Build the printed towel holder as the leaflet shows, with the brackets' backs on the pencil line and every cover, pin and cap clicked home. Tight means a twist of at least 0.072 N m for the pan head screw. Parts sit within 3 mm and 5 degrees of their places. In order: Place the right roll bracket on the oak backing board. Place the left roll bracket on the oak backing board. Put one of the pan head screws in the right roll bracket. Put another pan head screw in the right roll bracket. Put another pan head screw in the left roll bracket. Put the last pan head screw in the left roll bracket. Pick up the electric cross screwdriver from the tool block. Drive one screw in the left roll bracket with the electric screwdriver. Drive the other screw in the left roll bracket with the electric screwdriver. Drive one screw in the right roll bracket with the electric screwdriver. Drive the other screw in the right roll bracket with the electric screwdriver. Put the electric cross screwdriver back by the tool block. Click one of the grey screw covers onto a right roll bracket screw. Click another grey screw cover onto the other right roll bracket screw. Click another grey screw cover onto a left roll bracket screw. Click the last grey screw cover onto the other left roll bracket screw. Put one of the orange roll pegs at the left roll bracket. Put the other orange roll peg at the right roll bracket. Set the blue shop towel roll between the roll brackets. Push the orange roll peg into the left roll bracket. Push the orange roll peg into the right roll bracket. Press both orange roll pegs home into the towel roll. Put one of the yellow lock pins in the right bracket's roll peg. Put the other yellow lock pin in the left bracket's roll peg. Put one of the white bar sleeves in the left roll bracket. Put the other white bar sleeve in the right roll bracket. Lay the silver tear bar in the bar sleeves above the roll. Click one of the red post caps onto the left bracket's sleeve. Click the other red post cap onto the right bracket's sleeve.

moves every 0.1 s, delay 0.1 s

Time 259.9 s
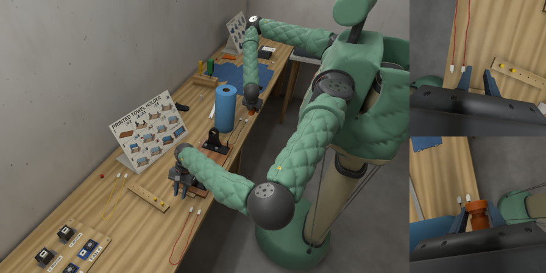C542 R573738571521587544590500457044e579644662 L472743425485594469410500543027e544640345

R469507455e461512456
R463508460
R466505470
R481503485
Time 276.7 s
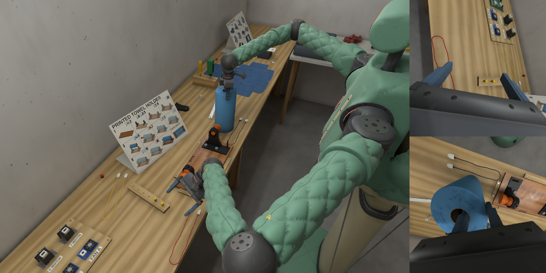C542 R532707569500600500506500400037e639637638 L471732414427565477441458569110e523641313

R508461496495502500500e505487502 L518496559509510514500e470511541
R513453492490503500500e511489503 L521497559510510514500e472515540
R517449489486504500500e516492504 L524498556512509513500e475517539
R517444487484505500500e517492504 L527498557514509512500e476519543
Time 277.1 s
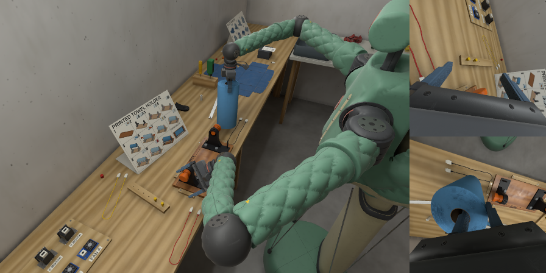C542 R536690566500599487502487401036e645632640 L478731439414551496461438568110e512647329

R517443487484506500500e517492504 L530497555515508511500
R515444486485505501500e514495503 L532497552515508510500
R514442484484505501500e514494503 L534497550516508510500
R513443482484505501500e511494502 L534497546517507509500
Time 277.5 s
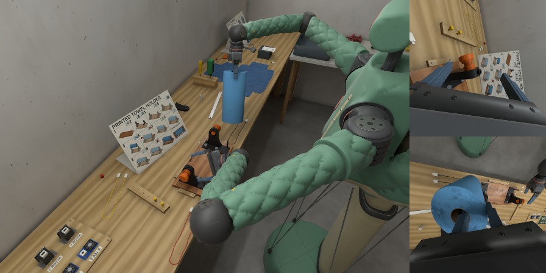C542 R542667560498593464495464407036e653629641 L491730461408536516478420555110e505656345

R511442480483506502500e509495501 L537497543518507508500
R509443478484505502500e506496501 L538496540518506507500
R505443473483505502500e500496500 L539495537518506506500
R499450469483506503500e494499499 L538495533518505505500
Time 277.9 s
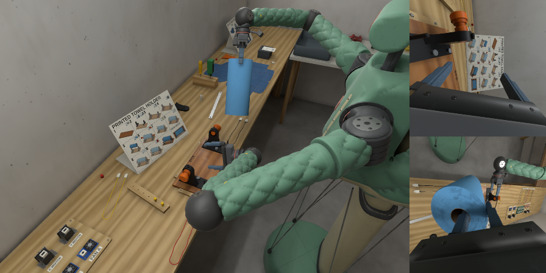C542 R546644551492582443489443419036e658626642 L507729479407520532491406534110e501668361

R487470463483506503500e484506498 L538496529518505505500e506544523
R477494460482506503500e476516496 L536497526518504504500e511549516
R471518463482505503500e476527497 L530499519516504503500e514545510
R471534472483505504500 L524500514513503503500e513537507
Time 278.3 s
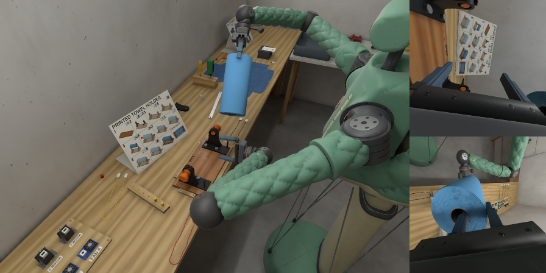C542 R538639536483565426487424437036e653630641 L521728490409506540498400510110e505686369

R473544480483505504500 L519502509509502502500e513532502
R476546485484505504500 L513500506506501502500e510522501
R478547488484505504500 L507499502503501501500e505510499
R479549488484506504500 L503499500
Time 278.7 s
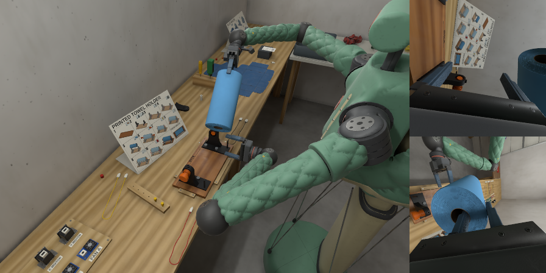C542 R527658530474544414488410457036e650648641 L527729493409500542500400500110e509696370

R479549489484506505500
R479548491485505506500
R480550492484505506500
R482548493485505505500e496561482
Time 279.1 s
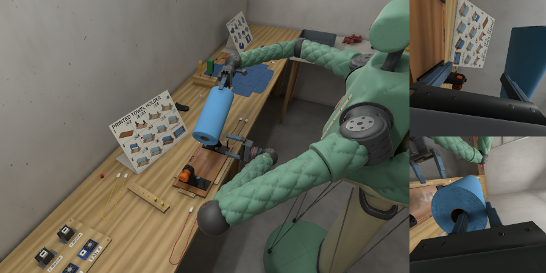C542 R518678527464522409493402479036e649671636 L527729493409500542500400500110e509696369

R483549494486505505500e496562478
R484546495487504505500e497563475
R488540496491503504500e496553476
R490534496494502503500e495541479
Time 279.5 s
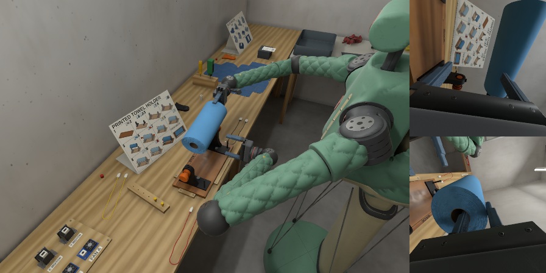C542 R511698525458504409499400497036e649694628 L527729493409500543500400500110e509696369

R493522497
R496514497498500501500
R498506498
hold
